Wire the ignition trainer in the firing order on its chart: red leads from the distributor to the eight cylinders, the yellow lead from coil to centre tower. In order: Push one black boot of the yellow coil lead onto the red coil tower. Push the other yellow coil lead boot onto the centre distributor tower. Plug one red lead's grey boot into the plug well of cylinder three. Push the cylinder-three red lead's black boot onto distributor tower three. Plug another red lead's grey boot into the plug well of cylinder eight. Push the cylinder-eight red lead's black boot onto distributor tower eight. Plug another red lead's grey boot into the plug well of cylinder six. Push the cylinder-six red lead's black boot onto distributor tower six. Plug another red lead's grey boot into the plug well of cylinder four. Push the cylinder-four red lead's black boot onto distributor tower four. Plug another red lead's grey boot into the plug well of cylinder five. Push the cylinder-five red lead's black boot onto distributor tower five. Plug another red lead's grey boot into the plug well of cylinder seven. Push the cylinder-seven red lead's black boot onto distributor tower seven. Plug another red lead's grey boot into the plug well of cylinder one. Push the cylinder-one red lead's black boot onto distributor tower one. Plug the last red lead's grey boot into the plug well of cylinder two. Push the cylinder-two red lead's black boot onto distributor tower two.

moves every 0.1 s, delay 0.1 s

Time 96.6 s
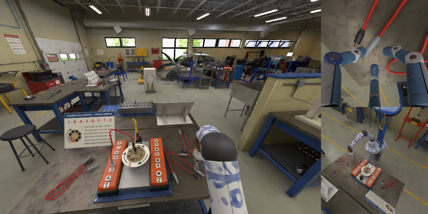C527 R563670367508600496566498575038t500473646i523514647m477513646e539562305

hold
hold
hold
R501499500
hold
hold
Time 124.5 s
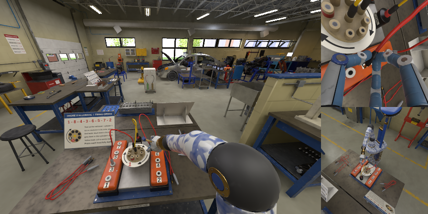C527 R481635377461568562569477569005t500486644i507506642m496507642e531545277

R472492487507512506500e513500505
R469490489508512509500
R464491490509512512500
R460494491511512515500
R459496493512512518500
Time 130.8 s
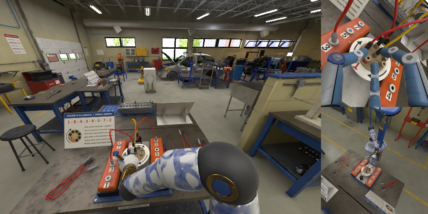C527 R454627353469540586593495536028t500478647i519511647m482512646e528546278

R500500501
hold
hold
Re504502505
Re507503509
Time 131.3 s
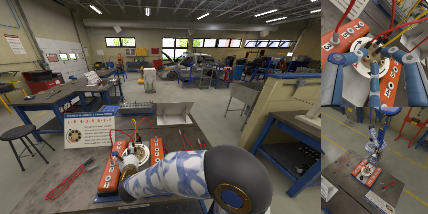C527 R454627353469540586593494536029t500478647i519511647m481511646e528546278

R502498501499499500500t500498500i502501500m498501500e510501506
R516484503495492501500t500495500i504503500m496502500e522487473
R531470505491485501500
R533476502491488499500
R523491500492494497500
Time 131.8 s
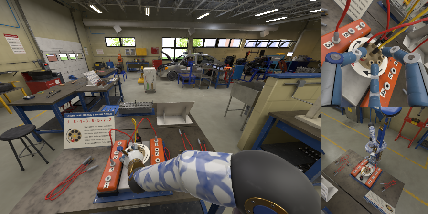C527 R459621354460545580589498545036t500474647i522513647m478513646e536542267

R513500502493497497500
R513499503493498497500
R512496502494498498500
R508493502495497500500
R510496501494498499500e496500490
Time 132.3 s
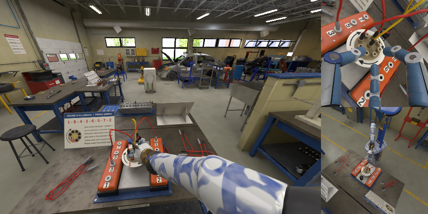C527 R469618354457557570585500553038t500473647i523514647m477513646e537540255

R515501502494499497500e495500492
R517503502493499496500e497500496
R518503503490499495500
R528505503482499491500
R545510506475501486500
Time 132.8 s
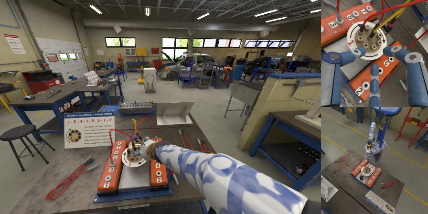C527 R476619355459569559584503555038t500473647i523514647m477513646e538540255

R553516508473504482500
R553523509474506481500
R550531508477508482500
R548537507480509485500
R545544506483510489500
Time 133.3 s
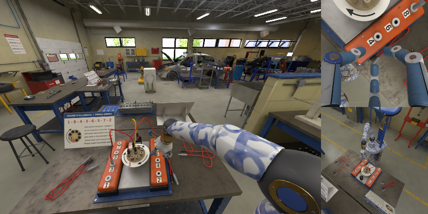C527 R503631358488596524589500546038t500473647i523514647m477514646e551546279

R539549505486509492500
R532555503487507494500
R525558503488506494500e509528542
R517561502488504494500e506534544
R510554501490502495500
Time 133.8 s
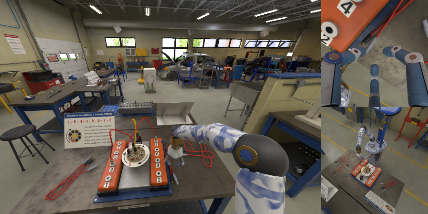C527 R520656360501600502594498534038t500473647i523514647m477513646e555556296

R504533500494501497500
hold
hold
hold
R505515495498501500500
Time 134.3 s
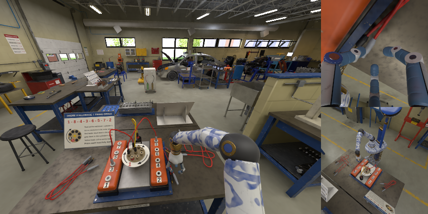C527 R523670360506600492595497532038t500473647i523514647m477514646e555564306

R510529491495503499500
R509531492496503499500
R505525496
R502518497
R500514498500500500500
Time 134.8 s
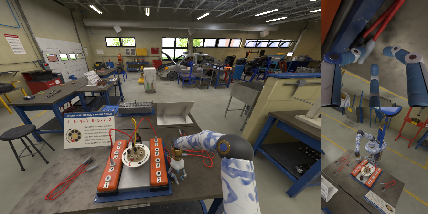C527 R526682357506599487596498529037t500474646i523514647m477514646e556570311

R498511498
R497511496
R497511496t500497501i503500503
Rt500495502i504500504
Ri505499504
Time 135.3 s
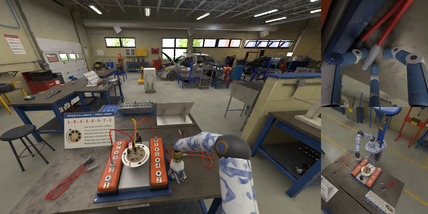C527 R526684357506599489596497529033t500477645i520514644m477514646e555570312

Rt500493503i507499505
Rt500492503i508499505
R499506498499498500500t500491504i509499506
R499503499501497500500t500490504i510499506e504501500
R499500500502496501500i511500505e505499498
R499498502502496501500t500491503i512501505
R498501504501497501500t500492502i512502504
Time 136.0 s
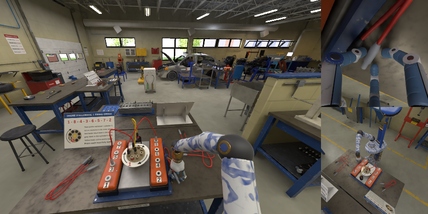C527 R526683357506600492595497532036t500473647i521511647m477514646e556568310

R497505504t500493501i510503502
R497506503i509503502
Ri510504502
Rt500494501
Ri512505503
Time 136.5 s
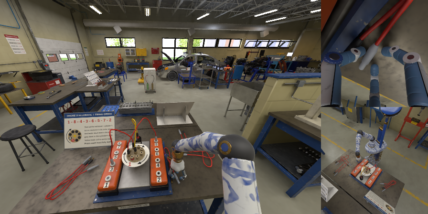C527 R526684358505600494594497534037t500472647i522511647m477514646e556569310

Rt500501500i502501502m502499500
R497504502500500500500t500509500i493497501m507496500
Rt500513500i490495500m510494500
R498504501t500513500i491494500m510494500
R499504501t500505497i495495497m506496497
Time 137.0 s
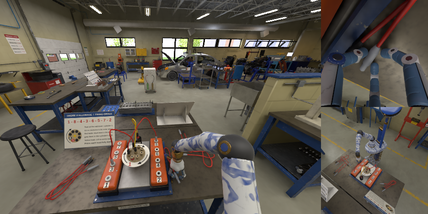C527 R526684359505600494594497534022t500481647i514510647m483510647e556569310

R500505502t500513492i484489489m516489489
R500505502t500521486i475483479m526484479
R500503502t500523486i475483479m524484481
Rt500523487i481485484m519486485
R500502502t500522488
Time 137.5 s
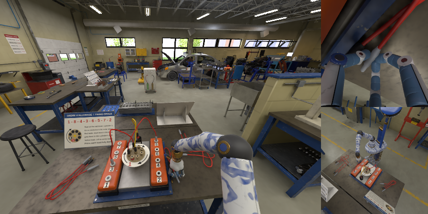C527 R525684359505600493594498534006t500484644i505507641m494507641e556570311

Rt500521489i482486486
hold
hold
R502488496501499498500
R503473490502496497500
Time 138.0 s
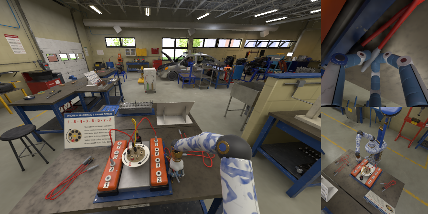C527 R525684359505600493594497535006t500485644i505507642m494506641e556569310

R504458482504492494500
R507450478506488492500
R511446479506487493500i481486484e495462452
R514443483505488495500e498466448
R517443489505491498500e497471447
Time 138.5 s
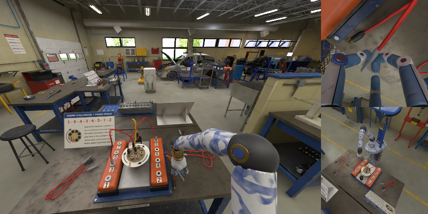C527 R529661350516599505585484549006t500485645i505507642m494506641e553550287

R518442493505494502500
R519441499506496507500
R520441504507497511500
R519442509509496515500
R517443513511494518500
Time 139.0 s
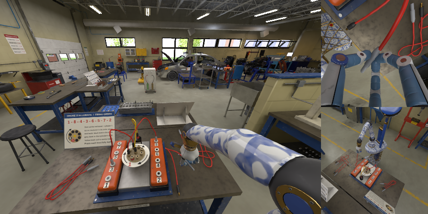C527 R539631349505598518582486555006t500485645i505507642m494506641e546540261

R515444518515490521500
R512447522519487523500
R508452525523486523500
R503458527525485523500i482486484
R498466528528485522500
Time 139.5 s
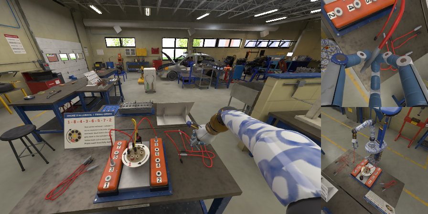C527 R543604359464583543572496569005t500485645i504507642m494506641e545540256

R493474529529486522500
R486485530530489522500
R481496531529492522500
R476513529524496522500
R472529525516500522500
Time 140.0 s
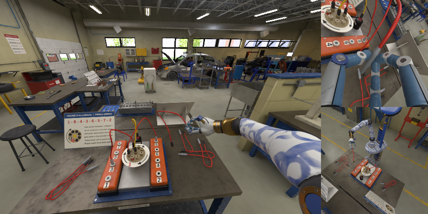C527 R534595375429536561560485579005t500485645i504506642m494506641e561543266

R475544518504502518500
R480549511495503514500
R488533504495502508500
R495513501
hold
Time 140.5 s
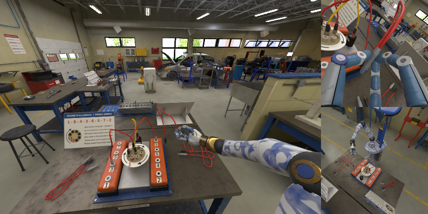C527 R524613381425516564564497577005t500485645i504507642m494506641e574552278

hold
hold
hold
hold
hold
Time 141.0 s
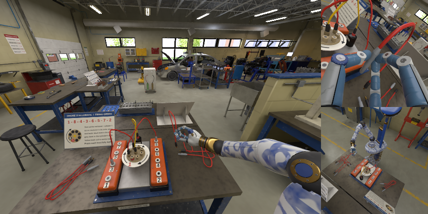C527 R524613382425516564564497576005t500485645i504507641m494506641e574552278

hold
hold
R493518495
R485537491
R482546492
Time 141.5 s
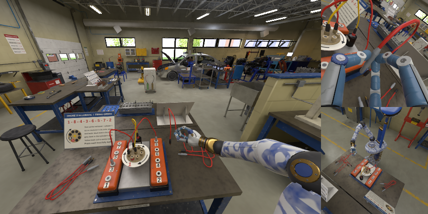C527 R522617380425516564564497577005t500485645i504507641m494506641e576554282

R484545494
R485542499
R484538504e512527527
R477528512i483486485e504524527
R470517518e495519526
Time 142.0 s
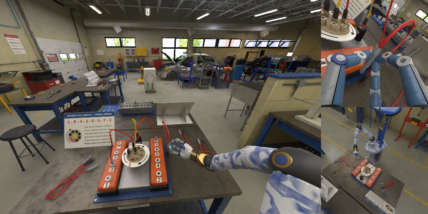C527 R513639380425516564564497577005t500485645i504507641m494506641e582567296

R465510521499500499500
R466507521
R469505519
R474504516
R481506512
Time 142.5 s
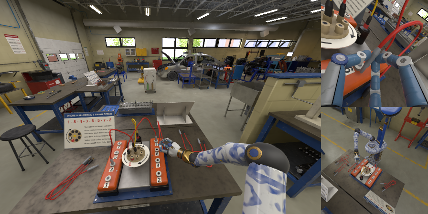C527 R496644390424516563564498577005t500485645i504507641m494506641e575574307

R488508508
R494506503
hold
Rt500522487
hold
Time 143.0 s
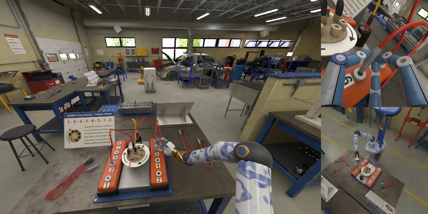C527 R492647393425516564564498577007t500483645i504507642m494507642e573577310

hold
R501504500505500502500
R502509500510500504500
R502508501508500504500
Ri484484485m518486485
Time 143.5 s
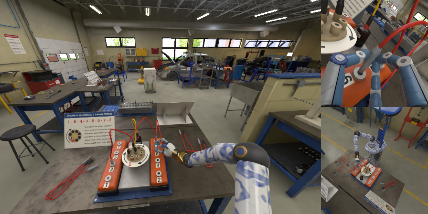C527 R492649393424509565564494576008t500482646i504508642m494507642e575583313

hold
hold
hold
R499501500
R499503500
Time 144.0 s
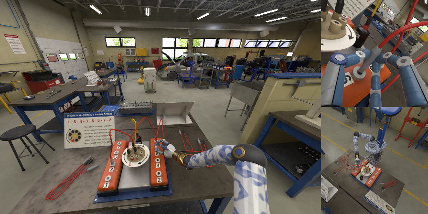C527 R492649393424507565564493576008t500482646i504508642m494507642e575583314

R500505500i485483485
R501505499
R500504499
R500504500
hold
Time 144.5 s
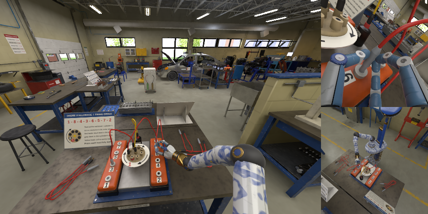C527 R492652393424507565564493576009t500482646i504508642m494507642e575585315

hold
hold
R501501499498500497500i483485484e502496497
R503502499496500494500
R502502499493499491500
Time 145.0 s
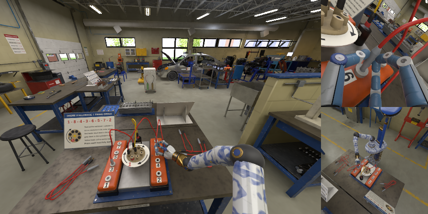C527 R492652393424509565564493576009t500482646i504508642m494507642e575585315

R501502499490499489500
R501501500489500488500
R501501500489501488500
R501503500491500490500t500524486i483484485
R501505499494500492500
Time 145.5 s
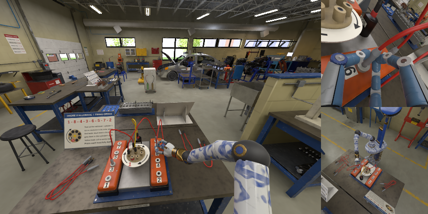C527 R493654393428534561563494578009t500482646i504508641m494508642e570573309

R502508499497500495500
R502512499
R502515499
R502517500
Rt500523487
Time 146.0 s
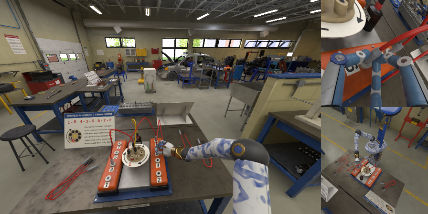C527 R493657393430539559562493578009t500483645i504509642m494508642e569574311

hold
hold
R500507500t500512494i490491493m509492493
R500506500t500501500i499500500m501500500
R500504500t500499500i501500500m499500500
R500502501499500499500t500498500m498501500
